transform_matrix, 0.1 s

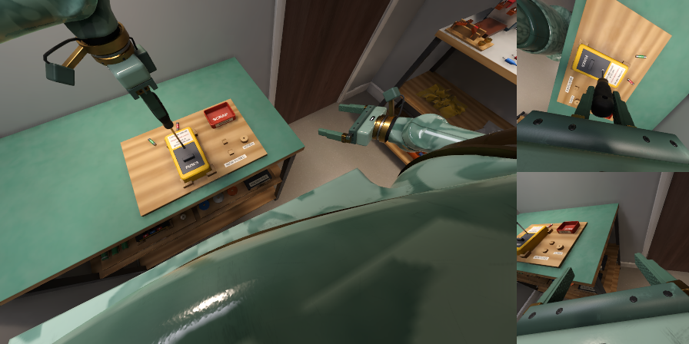R 351 -391 118, 82 35 -44, 40 -91 2, 110. L 500 58 232, 0 0 -100, 96 27 0, 31. Camera 126 -26 536, 37 -18 -91, -44 -90 0
right matrix: 0.397 0.404 0.824 0.351 0.194 -0.915 0.354 -0.391 0.897 0.019 -0.442 0.118; gripper: 0.110
left matrix: -0.265 0.964 0.000 0.500 0.964 0.265 -0.002 0.058 -0.002 -0.001 -1.000 0.232; gripper: 0.031

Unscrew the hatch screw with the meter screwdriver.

right matrix: 0.397 0.402 0.825 0.350 0.194 -0.916 0.353 -0.391 0.897 0.020 -0.441 0.118
left matrix: -0.146 0.989 0.023 0.499 0.989 0.146 0.004 0.062 0.001 0.023 -1.000 0.246; gripper: 0.023
